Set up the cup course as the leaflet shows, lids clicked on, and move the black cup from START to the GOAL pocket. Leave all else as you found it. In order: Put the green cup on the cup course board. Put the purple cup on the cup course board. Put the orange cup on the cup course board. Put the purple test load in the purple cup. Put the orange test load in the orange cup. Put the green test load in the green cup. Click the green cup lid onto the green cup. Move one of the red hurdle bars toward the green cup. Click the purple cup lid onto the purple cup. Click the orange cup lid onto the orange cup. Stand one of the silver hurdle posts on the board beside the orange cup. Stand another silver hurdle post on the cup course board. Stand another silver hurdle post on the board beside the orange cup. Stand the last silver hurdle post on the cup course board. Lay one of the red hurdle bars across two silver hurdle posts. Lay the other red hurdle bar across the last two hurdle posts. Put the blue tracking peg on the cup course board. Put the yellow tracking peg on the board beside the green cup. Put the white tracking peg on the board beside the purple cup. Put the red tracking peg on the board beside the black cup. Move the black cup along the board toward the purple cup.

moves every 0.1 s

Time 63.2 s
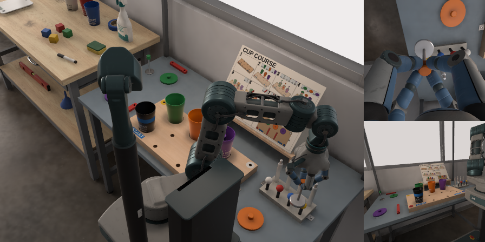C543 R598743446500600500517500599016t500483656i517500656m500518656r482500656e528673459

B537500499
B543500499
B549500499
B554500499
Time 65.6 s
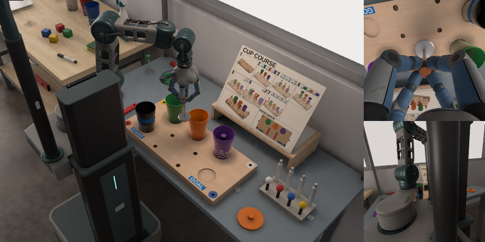C543 R503743551500600500519500598016t500483656i517500656m500518656r482500656e433673566

Ri483502491r516502492 B508500500
Ri483502491r516502492
Ri483502491r516502492
Ri483502491r516502492
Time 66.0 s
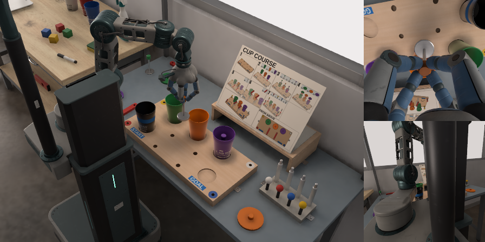C543 R502743551500600500519500598016t500483656i517500656m500518656r482500656e432673567

Ri483502491r516502492
Ri484502491r516502492
Ri484502491r516502492
Ri484502491r516502492
Ri484502491r516502491
Ri484502491r516502491
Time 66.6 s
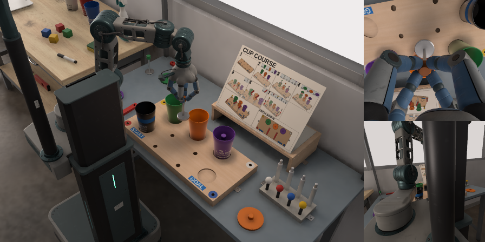C543 R502743551500600500519500598016t500483656i517500656m500518656r482500656e432673567

Ri484502491r516502492
R501499501i484502491r516502492
R508500505i484502491r516502492
R517501509500499500500i484502491r516502492
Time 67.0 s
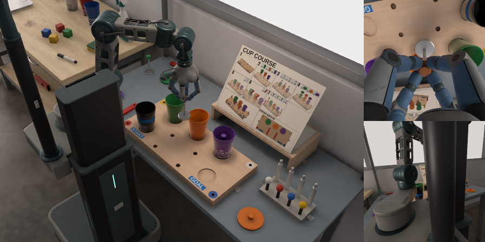C543 R504743553500600500519500598016t500483656i517500656m500518656r482500656e433673567

R528502515i484502492r516502492
R534502518500499500500i484502492r516502492
R530502516i484502492r516502492
R520502511i484502491r516502492
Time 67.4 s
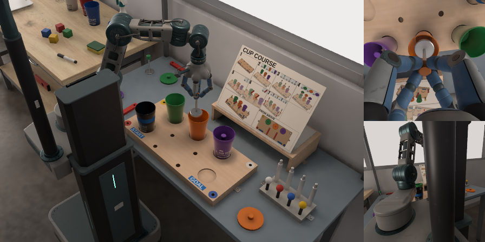C543 R517744559499600500518501598016t500483656i518500656m500518656r482500656e445676567

R509500505i484502491r516502492
R503499501i484502491r516502492
Ri484502492m500479488r516502492
Ri484502492r516502492
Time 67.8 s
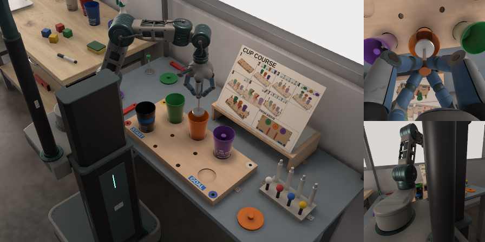C543 R519744560500600500518500598016t500483656i518500656m500518656r482500656e447677567

Ri484502492r516502492
R499505500i484502491r516502492
R500515500i484502491r516502492
R500524500i484502492r516502492
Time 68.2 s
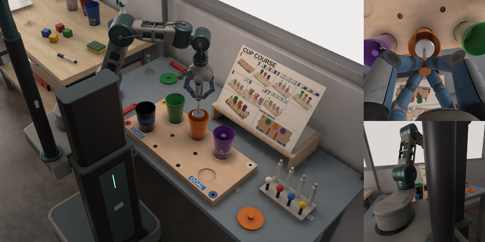C543 R519749560500600500518500598016t500483656i517500656m500518656r482500656e447677568

R500530500i484502492r516502492
R499533500i484502492r516502492
R500534500i484502492r516502492
R500534500i484502492r516502492
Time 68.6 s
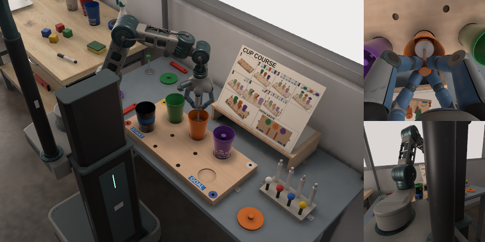C543 R519763560500600500518500598016t500483656i518500656m500518656r482500656e449678568

R500534500i484502492r516502492
R499529500i484502492r516502492
R499520500500499499500i484502492r516502492
R499513500i484503492r516503492
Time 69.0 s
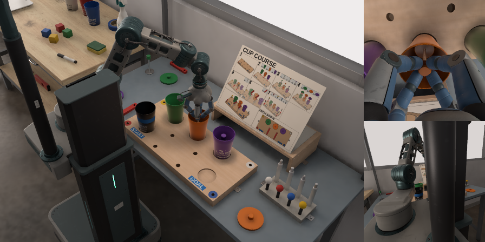C543 R519774560500600500517500599016t500483656i518500656m500518656r482500656e453680568

R500511500i484503492r516503492
R500508500i484503492m501479488r516503492
R500503500i484503492m501479488r516503492
Ri484503492m501479488r516503492
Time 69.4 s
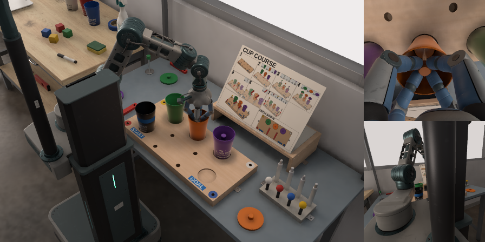C543 R518777560500600500517500599016t500483656i518500656m500518656r482500656e454680568

Ri484503492m501479488r516503492
Ri484503492m501479488r516503492
R500500500t500508496i488502494m501484491r512502494
Rt500503498i496501498m500494497r504501498
Rt500499500i501500500m500501500r499500500
Rt500497500i503500500m500503500r497500500
Rt500497500i503500500m500503500r497500500
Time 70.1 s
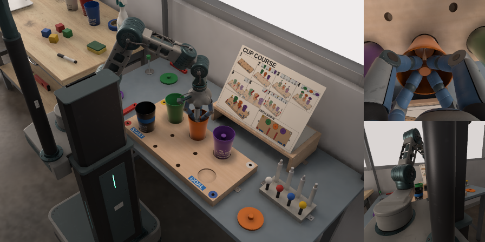C543 R519777560500600500517500599019t500482656i519500656m500520656r481500656e454680568

hold
Ri503500500
Rt500497501r497500501
Ri503500501m500503501
Ri503500501
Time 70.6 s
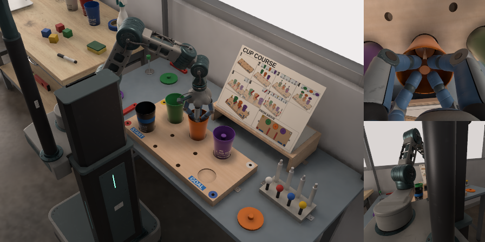C543 R519777560500600500517500599021t500480656i520500655m500520656r480500656e454680568

Rt500497501m500504501r497500501
Ri503500502r497500501
Rr496500501
Ri503500502m500504501
Ri503500501
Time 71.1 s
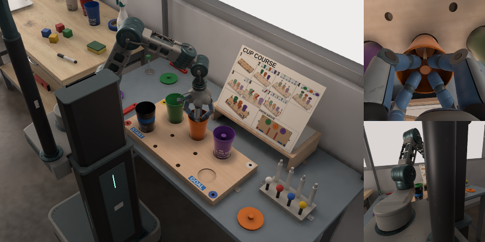C543 R519777560501600500517500599023t500479656i521500657m500522656r479500656e454680568

R499499500
R499488500
R498476502t500491501i510500501m500509501r492500501
R496466509t500493501i508500501m500506501
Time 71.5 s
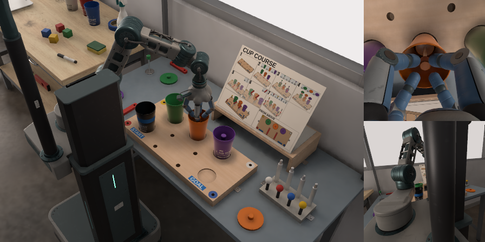C543 R518772560500600500517500599031t500476657i525500657m500526657r475500657e452679568

R492465518i506500500
R486471530t500498500
R480482540
R477493547t500499500
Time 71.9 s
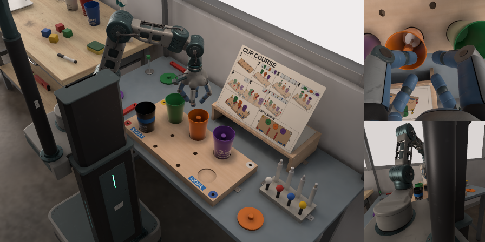C543 R513760572501600500517500599040t500470657i530500657m500530657r470500657e443676574

R476501550
R476505550
R475507550
R475508551
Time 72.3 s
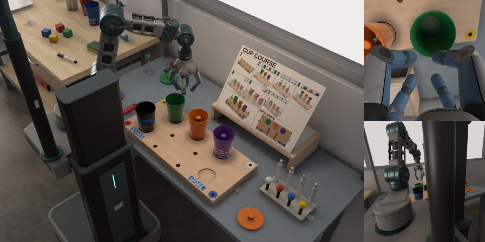C543 R503761593501600500517500599041t500470657i531500657m500530657r470500657e434674583

R476509551
R476509550
R476508550
R475508550e492501517
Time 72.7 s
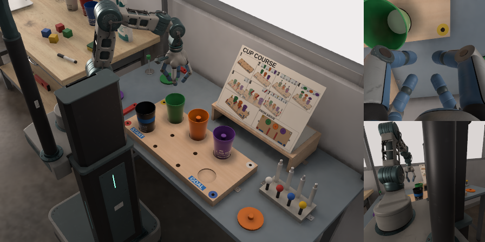C543 R493765615500600500517500599041t500470657i531500657m500530657r470500657e429674592

R475508550
R476508550
R476508550
R475509550
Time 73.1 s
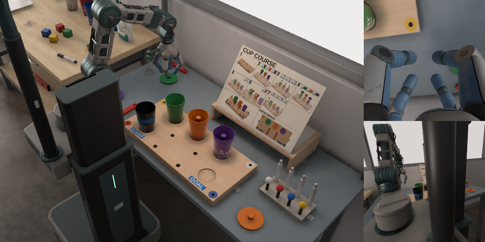C543 R483769636500600499517501599041t500470657i531500657m500530657r470500657e426675601

R476509550
R476508550
R475508551
R475508550
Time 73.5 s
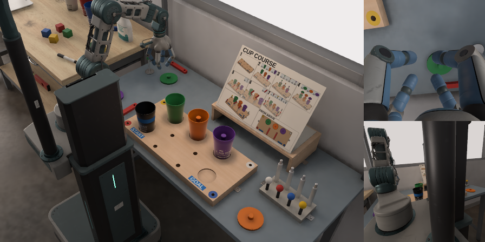C543 R473772658500600499517501599041t500470657i531500657m500530657r470500657e424678612

R476508550
R476508550
R476509550
R476509549
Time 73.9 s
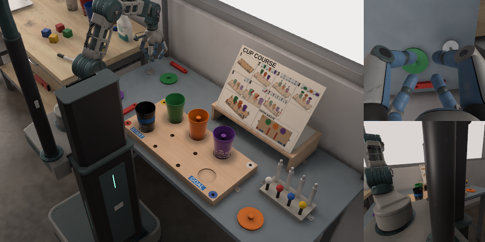C543 R463776679500600499517501599041t500470657i531500657m500530657r470500657e423684626

R478507545
R483505534
R489504522501500500500
R495502510
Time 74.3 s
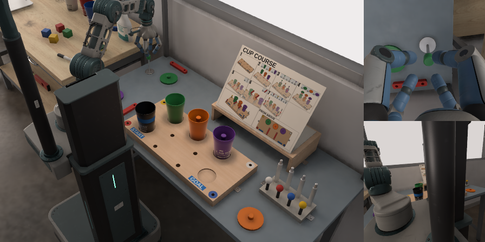C543 R455778694500600499517501599041t500470657i531500657m500530657r470500657e421691636

R499500503
hold
hold
hold
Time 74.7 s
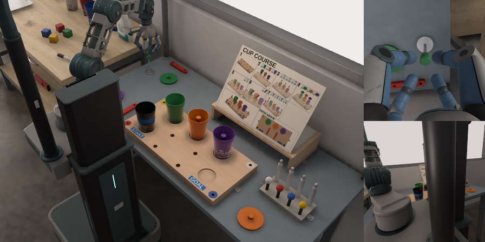C543 R455778695500600500517500599041t500470657i531500657m500530657r470500657e421691636

hold
R499507500t500504500i495500500m500496500r504500500
R498514501
R499516501t500504500m500496500r504500500
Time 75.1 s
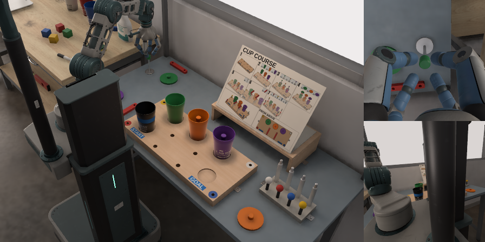C543 R454782696500600500517500599035t500473657i527500657m500527657r473500657e421692637

R500513500t500503499i496500499m500495499r504500499
R500511499t500504500i496500500m500496500r504500500
R500509500t500506500i494500500m500494500r506500500
R500505500t500505498i492500497m500492497r507500497
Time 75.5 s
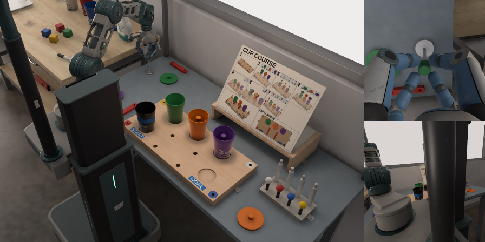C543 R455787696500600500517500599024t500478657i522500657m500522657r478500657e421693638

Rt500503500i497500500m500496500r503500500
Rt500503501i497500501m500496501r503500501
Rt500499500i500500501m500499500r499500500
Rt500504497i492500496m500491495r508500496
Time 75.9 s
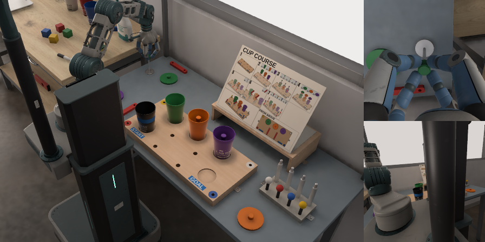C543 R455787695500600500517500599020t500480657i519500657m500519658r480500657e421693638

R500495500t500509494i484500490m500484490r515500491
R500484499t500511495i482500490m500482490r517500491
R502472494t500510495i484500491m500484491
R505463485
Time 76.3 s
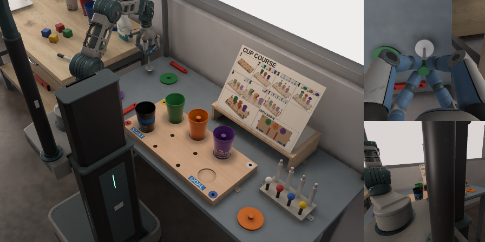C543 R455779694500600500517500599016t500482655i517500656m500517656r482500655e421691636

R510461475
R513464465
R514470459
R516474456
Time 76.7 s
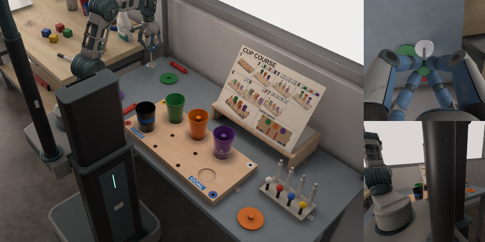C543 R460764679500600501517499599016t500482655i517500656m500517656r482500655e419682624

R517478455
R518481453
R517483452e501488468
R518484451
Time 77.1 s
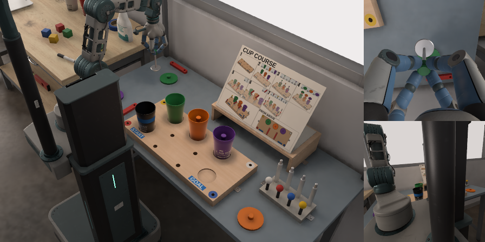C543 R468756659500600501517499599016t500482655i517500656m500517656r482500655e418676610

R518486451
R518487452
R518487452
R518487451
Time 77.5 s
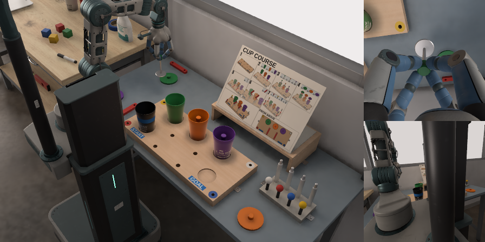C543 R475751638500600501517499599016t500482655i517500656m500517656r482500655e417673598

R518487451
R518487452
R518488451
R518488451
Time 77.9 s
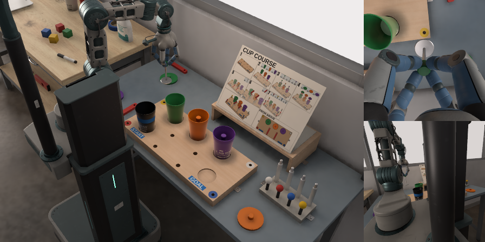C543 R483746617500600500517500599016t500482655i517500656m500517656r482500655e417672589

R518489451
R519490451
R518493452
R517496455
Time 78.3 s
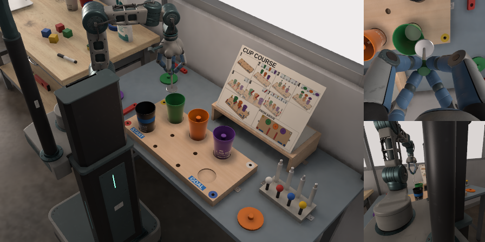C543 R490742596500600500517500599016t500482655i517500656m500517656r482500655e419672582

R513500464
R508505477
R504506489
hold
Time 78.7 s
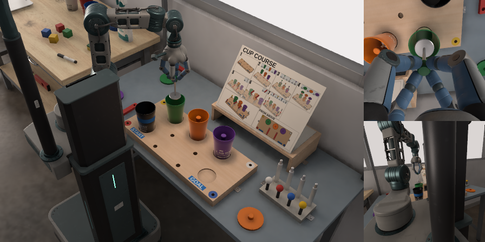C543 R493744587500600500517500599016t500482655i517500656m500517656r482500655e422672579

hold
hold
Rt500508496i484499491m499484491r515499492
hold
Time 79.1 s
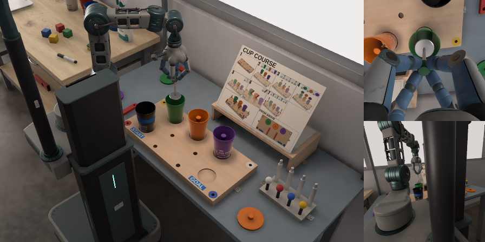C543 R493744588500600500517500599016t500481655i517500656m500517656r482500655e422672579

R499505500
R499515500
R499525500i484499491m499484491r515499492
R500531500i484499491m499484491r515499492
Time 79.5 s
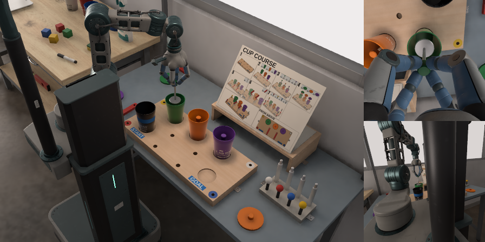C543 R493752588500600500517500599016t500481655i517500656m500517656r482500655e422672580

R500534500i484499491m499484491r515499492
R500534500i484499491m499484491r515499492
R499534500i484499491m499484491r515499492
R499533500i484498491m499484491r515498492
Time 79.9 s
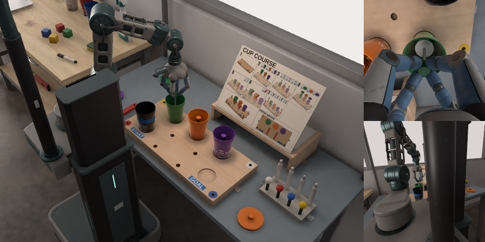C543 R493767588500600500517500599016t500481655i517500656m500517656r482500655e427673581

R500529501i484498491m499484491r515498492
R500521500i484498491m499484491r515498492
R500514500i484498491m499484491r515498492
R499511500i484498491m499484491r515498492
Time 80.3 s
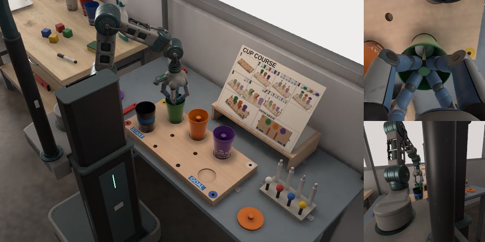C543 R493775588500600500517500599016t500481655i517500656m500517656r482500655e431673581

R500508500i484498491m499484491r515498492
Ri484498490m499484491r515498492
Ri484498490m499484491r515498492
Ri484498491m499484491r515498492
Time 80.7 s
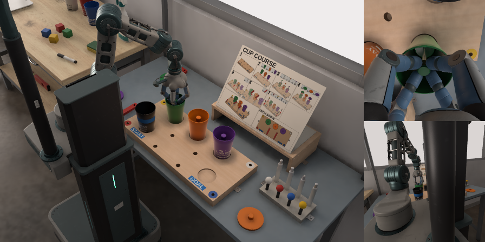C543 R493777588500600500517500599016t500481655i517500655m500517656r482500655e432674581

Ri484498491m499485491r515498492
R500500500t500506497i488499494m499488494r512498494
Rt500502499i496499498m500496498r504499498
Rt500499500i501500500m500501500r499500500
Rt500497500i503500500m500503500r497500500
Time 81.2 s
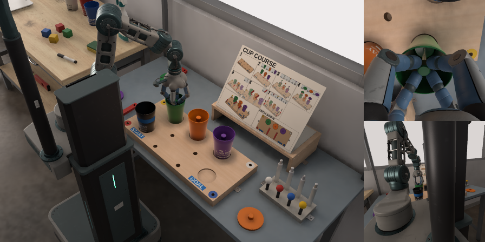C543 R493777588500600500517500599019t500480656i519500656m500518656r481500656e432674581

Rt500497500i503500500m500503500r497500500
hold
Ri502500500
Rt500498500m500502500r498500500
Rr497500500
Rm500502500
Rt500498501i502500500m500503501r497500501
hold
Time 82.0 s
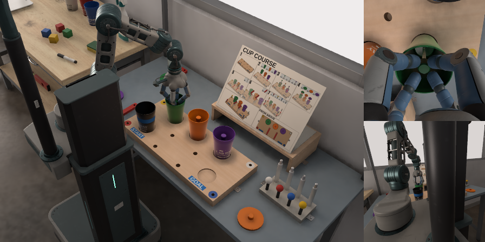C543 R493777588500600500517500599023t500478655i521500655m500520655r478500655e432673581

hold
R499490500
R499478502t500494502i506500502m500508502r494500502
R499470507i506500502
